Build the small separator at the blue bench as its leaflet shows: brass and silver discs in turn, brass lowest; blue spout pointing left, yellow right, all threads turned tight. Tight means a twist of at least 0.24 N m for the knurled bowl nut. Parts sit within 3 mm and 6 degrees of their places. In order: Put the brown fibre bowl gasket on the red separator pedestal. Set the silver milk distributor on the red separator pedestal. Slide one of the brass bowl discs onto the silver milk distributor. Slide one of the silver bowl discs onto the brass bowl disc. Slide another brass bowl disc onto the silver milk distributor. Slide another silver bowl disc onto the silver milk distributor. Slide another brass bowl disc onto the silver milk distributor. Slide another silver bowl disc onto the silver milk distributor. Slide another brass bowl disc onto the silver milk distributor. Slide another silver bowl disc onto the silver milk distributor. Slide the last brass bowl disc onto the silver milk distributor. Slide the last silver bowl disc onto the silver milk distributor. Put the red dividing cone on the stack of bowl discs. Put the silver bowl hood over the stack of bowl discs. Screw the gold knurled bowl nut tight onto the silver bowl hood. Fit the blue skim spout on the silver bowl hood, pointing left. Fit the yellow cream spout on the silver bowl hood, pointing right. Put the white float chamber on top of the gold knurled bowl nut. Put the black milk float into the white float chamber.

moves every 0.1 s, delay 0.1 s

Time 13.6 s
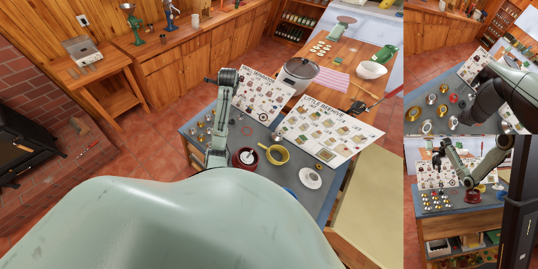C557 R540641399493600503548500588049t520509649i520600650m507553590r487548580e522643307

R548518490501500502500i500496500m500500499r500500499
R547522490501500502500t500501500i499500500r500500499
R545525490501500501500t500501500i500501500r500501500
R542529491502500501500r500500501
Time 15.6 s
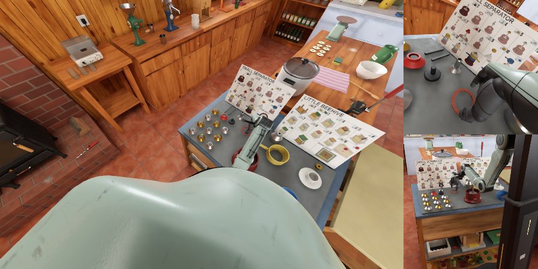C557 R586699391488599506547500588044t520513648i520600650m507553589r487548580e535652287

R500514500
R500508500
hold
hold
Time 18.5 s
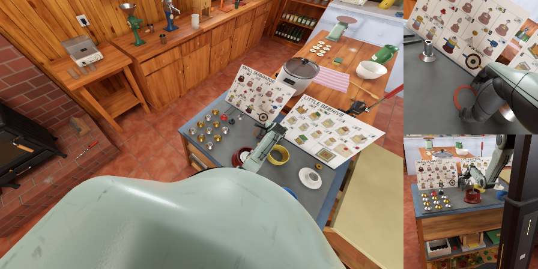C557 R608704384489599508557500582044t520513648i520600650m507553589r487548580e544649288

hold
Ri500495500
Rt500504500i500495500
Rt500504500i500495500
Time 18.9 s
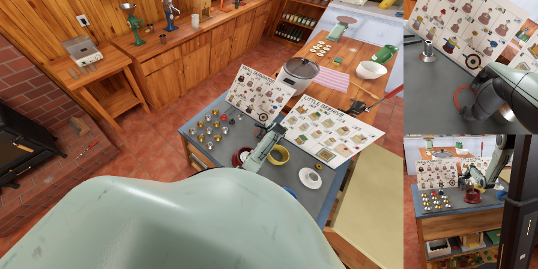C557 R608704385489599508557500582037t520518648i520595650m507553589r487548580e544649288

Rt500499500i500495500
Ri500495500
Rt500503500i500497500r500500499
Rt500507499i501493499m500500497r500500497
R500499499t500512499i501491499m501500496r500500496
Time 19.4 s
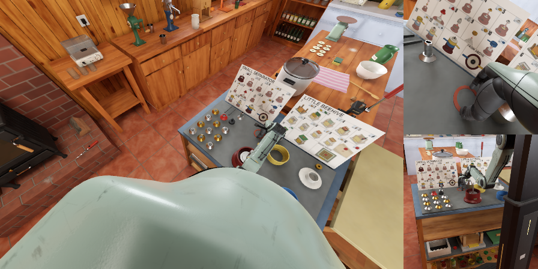C557 R608704385489599508557500582036t520517649i520592650m507553589r487548580e544649288

R500489499t500511499
R500476500m500500496r500500496
R498464498m500500496
R495456494r500500497
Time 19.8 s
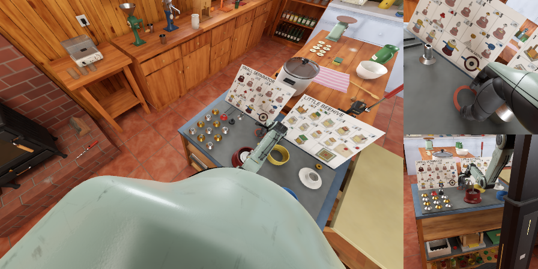C557 R608697384489599508557500582036t520518649i520592650m508553584r487548575e544649287

R492453488m500500496r500501497
R488455483
R483460476m500500496r500501497
R479465471499501501500
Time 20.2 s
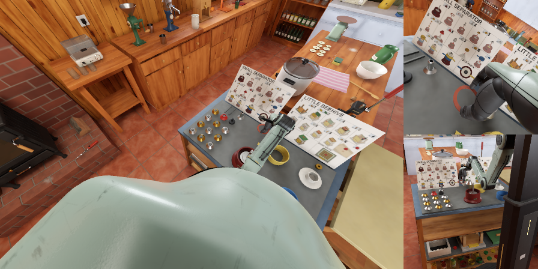C557 R603677378490599509557499582036t520518649i520592650m508553580r487549572e542651284

R476470466m500501497r500501497
R474476463
R473482461
R472486460499500501500r500502499
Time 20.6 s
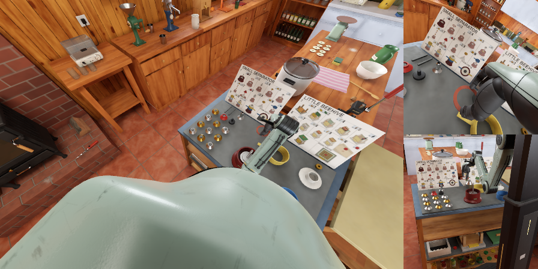C557 R593665362490599509558498581036t520518649i520592650m508554576r487550568e535656276

R471490459
R470493459
R471496460499500501500
R473498462499501501500
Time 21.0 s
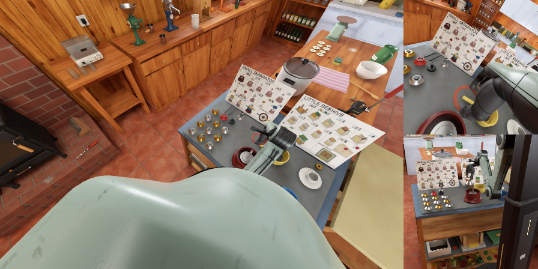C557 R580660344490599509559498581036t520518649i520592650m508554576r487552568e525661264

R477499468
R483500476
R490501487
R497501496
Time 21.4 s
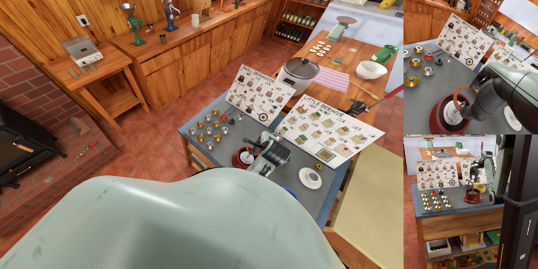C557 R572660332490599509560499580036t520518649i520592650m508554576r487552568e518663256

hold
R500500500499500501500
R500500500
hold
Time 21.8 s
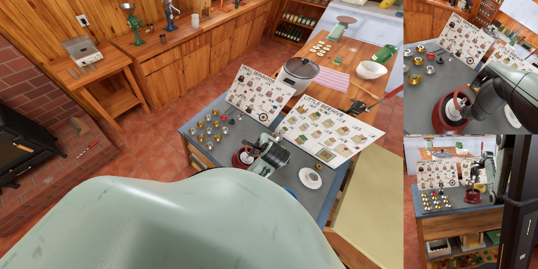C557 R571660331489599508560500580036t520518649i520592650m508554576r487552568e518663256

R500501500
R501508500503500502500
R501518499505500503500
R501529499503500502500
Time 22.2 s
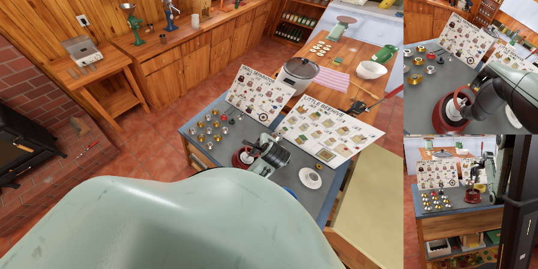C557 R571662331487599511560499580036t520518649i520592650m508554576r487552568e516663253

R500537499501500501500
R500540500
R500537500
R500530500
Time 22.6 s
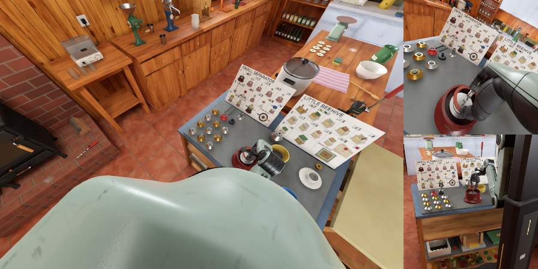C557 R572678331485598512559499581036t520518649i520592650m508554576r487552568e508664247

R500522500
R500514500
R499510500
R500505500
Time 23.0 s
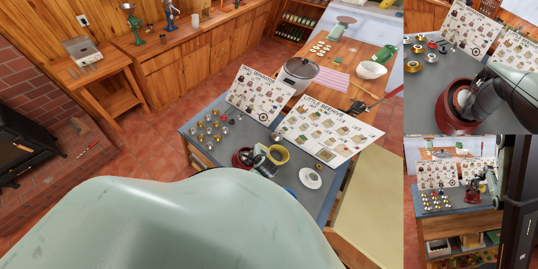C557 R572687331485598512559499581036t520518649i520592650m508554576r487552568e506664245

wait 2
R500501500
Rt500507499i500493499m500499503r500498502
Rt500501500i500500499m500500507r500497508
Rt500497500i500505500m500499512r500498507
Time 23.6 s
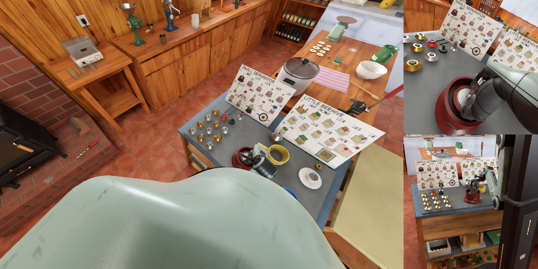C557 R572688331485598512559499580036t520518649i520593650m508553578r487551569e505664244

Ri500505500m500498509r500497508
Rt500496500i500505500m500500506r500499506
Rt499496500i500502500m500500503
Rt499496500
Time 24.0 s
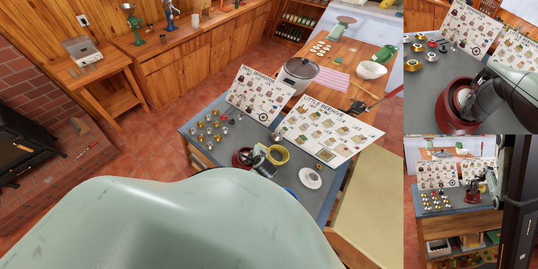C557 R572688331485598512559499580039t520516649i520597650m508552588r487548578e505664244

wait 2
Rt499497500
R500500500
R500498500
R500491500
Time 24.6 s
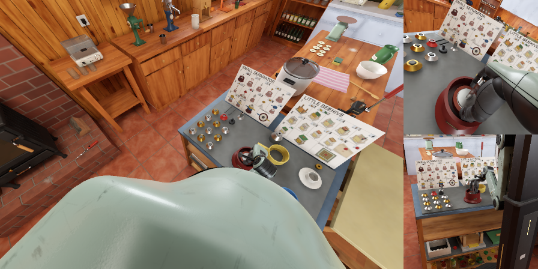C557 R572688331485598512559499580042t519514648i520598650m508552590r487548580e505664244

R500481500t500500501
R500471500t500502500
R500464500
R500461500
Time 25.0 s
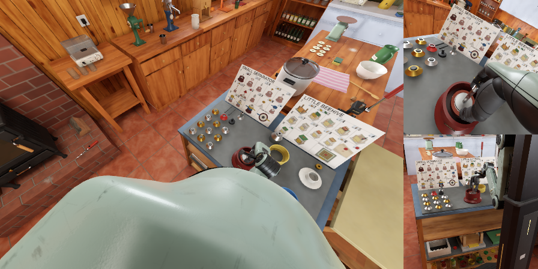C557 R572676331486598513560498580042t519514649i520598650m508552590r487548580e509664248

R500462500
R500468500
R500477500
R500488500
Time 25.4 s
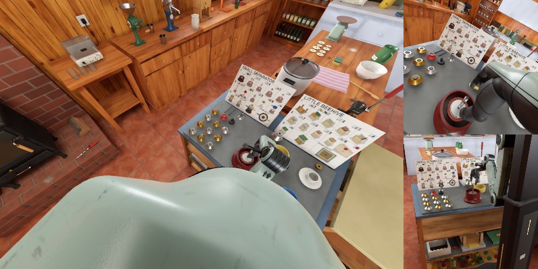C557 R571662331486598513560498580041t519515649i520598650m508552590r487548580e516663254

hold
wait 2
Rt500499500i500501500
Rt500493501i502508501m499501513
Rt500484501i505514502m498511537
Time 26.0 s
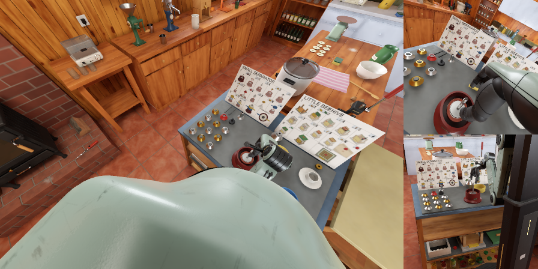C557 R571661331485598513559499580042t519514649i520599650m508552590r487548580e517663255

Rt501479500i509522500m499545555
Rt501481499i507519498m501569545
Rt500487498i506512498m502562523
Rm502530503
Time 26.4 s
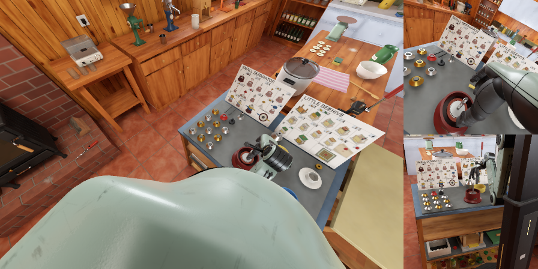C557 R571661331485598513559499580103t520491649i528623650m507604649r487548580e517663255

Rm501512499
hold
hold
R501500512500500499500t500503501i501497500m500493500
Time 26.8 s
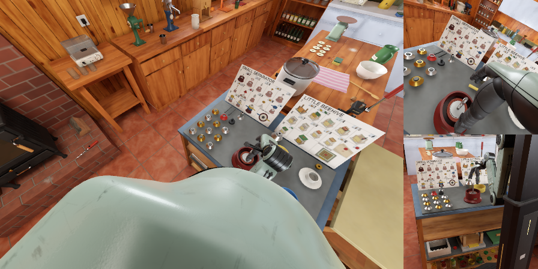C557 R571661331485598513559499580115t519487647i530624650m508625649r487548580e517663255

R502500525500499499500t500507501i501494500m500489500
R502500536499498498500t500510501i500491500m500487500
R503500543499498497500t500511500i500492499m500489500
R503501548499498497500t500510500i500492499m500489500
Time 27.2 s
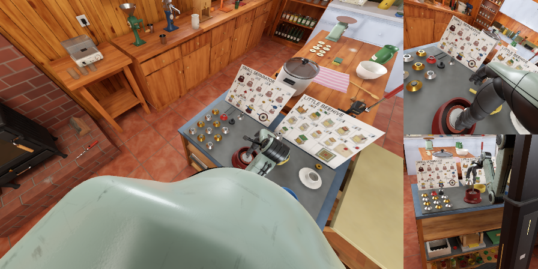C557 R572661341487598511558498581103t519494649i531616651m508615649r487548580e521662260

R503501550500499497500t500510500i500492500m500489501
R503502551500499497500t500511500i500490500m500489500
R504503552500498496500t500511500i500489500m500489500
R504504552500498496500t500511500i500489500m500489500
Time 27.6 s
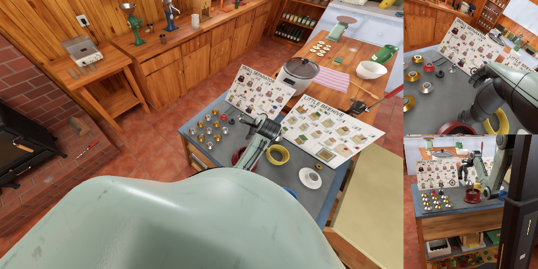C557 R574662366491599509556498583074t519508649i531604650m508600650r487548580e528657278

R503505551500498497500t500510500i500489500m500489500
R503506550500498497500t500510500i500489500m500489500
R504508550500498496500t500509500i500489500m500495500
R504511550500498496500t500509500i500494500m500495500
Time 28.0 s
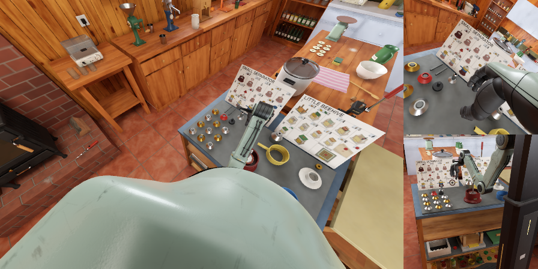C557 R575664385495600507553497585051t519519649i531592650m508588650r487548580e531652288

R503513549500499497500t500509500i500494500m500496500
R503517548500499497500t500501500i500498500m500497500
R503522545501498496500t501504499i500495499m500495499r500500498
R503528539501498497500t500501500i500498500m500499500r500500501
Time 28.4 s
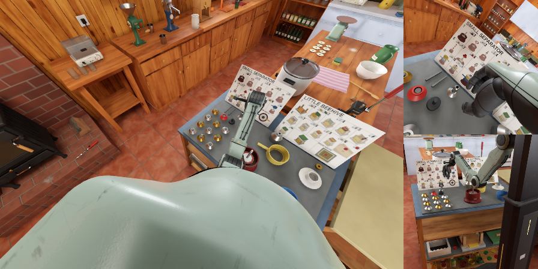C557 R577671410499600504550497586035t519528649i531583650m508582650r487548580e534642305

R503533531501499498500t500502500r500500501
R502532519501500498500t500505500i500498500m500499500r500500499
R501527508t500499500i501500500m500501500r500500499
R500515502t500501500i500501500r500500499
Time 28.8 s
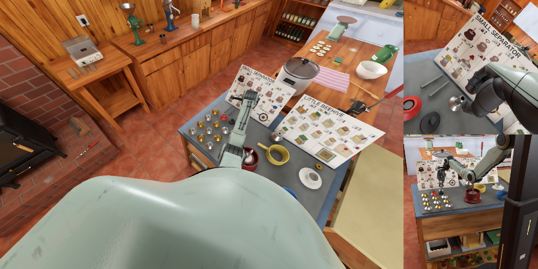C557 R577685421502600503549496587030t520532649i531581650m508581650r487548579e534637311

Rt500499500r500500501
hold
R501501499
R501501500
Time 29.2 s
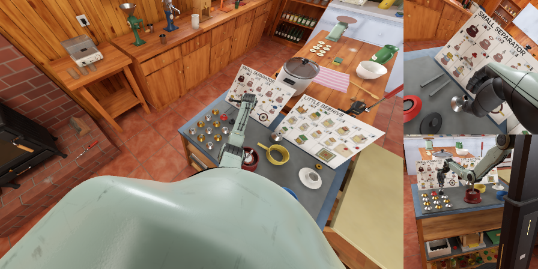C557 R577687422503600505549495587032t520531649i531582650m508582650r487548580e534638311

hold
R501504500
R502513500
R502519501
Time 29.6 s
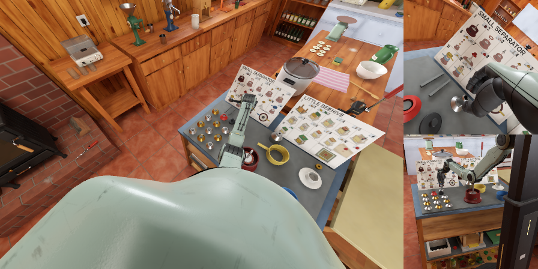C557 R578689422503600505549495587032t520531648i531582650m508582650r487548580e534638311

R501519501
R500514500
hold
hold
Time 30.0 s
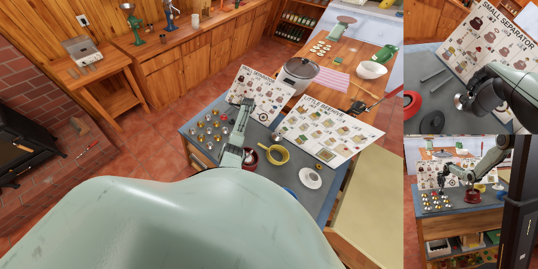C557 R578696422502600504549495587032t520531648i531582650m508582650r487548580e534637311

hold
hold
Rt500503500i500496500m500497500
Rt500505500i500495500m500495500
R500500500i500495500
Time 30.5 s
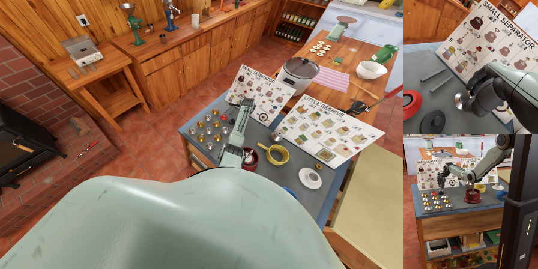C557 R578696422503600505549495587031t520531648i531581650m508581650r487548580e534638311

Rt500504500i500495500m500495500
Rt500503500i500495500m500495500
Rt500503500i500495500m500495500
Rt500504500i500494500m500495500
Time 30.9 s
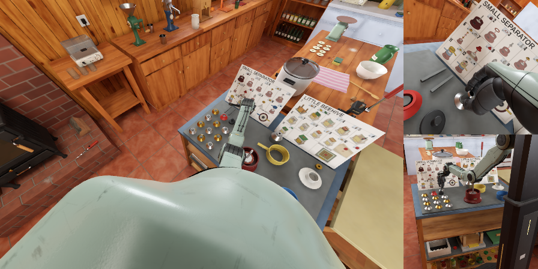C557 R578696422503600505549495587018t520537649i531574650m508574650r487548580e534638311

Rt500504500i500494500m500499500
Rt500501499i500499499m500499499
Rt500505498i499498498m500498498r500500498
Rt501508497i499497498m500496498r500500496
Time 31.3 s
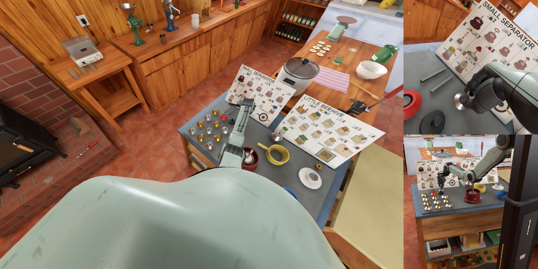C557 R578696422503600505549495587015t520538649i531571650m508572650r487548580e534638311

Rt501507498i499497499m500498499
R500493500r500500496
R500482500r500500497
R500469497m500497499r500500497
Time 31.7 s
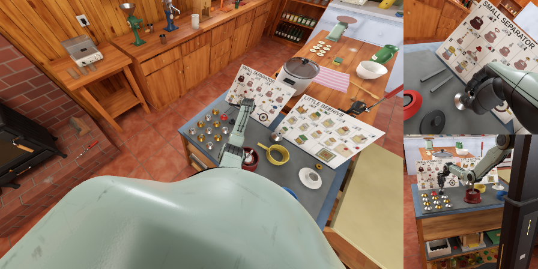C557 R578695422503600505549495587013t520539648i531572650m508572649r487548576e534638311

R499459492r500501497
R498455485t501507499i499496499r500501497
R498455477500501500500t501508498i499495498m499496499r500501497
R497459469r500501497
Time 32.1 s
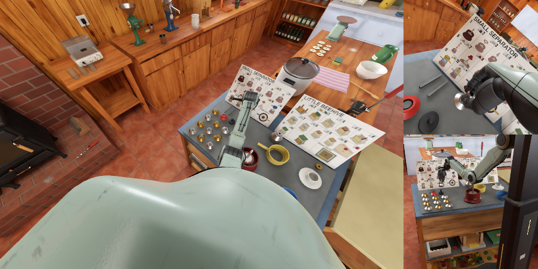C557 R578676417503600506549494587013t520539648i530571650m508572649r487549571e533641307

R496465462499501501500r500501497
R496471457498502501500t501508498r500501498
R496476454
R496481452499502500500
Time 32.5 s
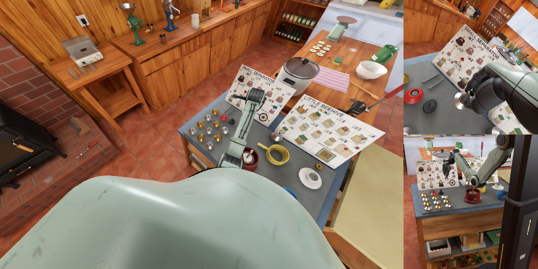C557 R576662403503600506551493586012t520540648i530571649m508571649r487551568e532646301

R495484450499502500500
R495487449498502501500
R496490449498502501500
R496492449499502501500
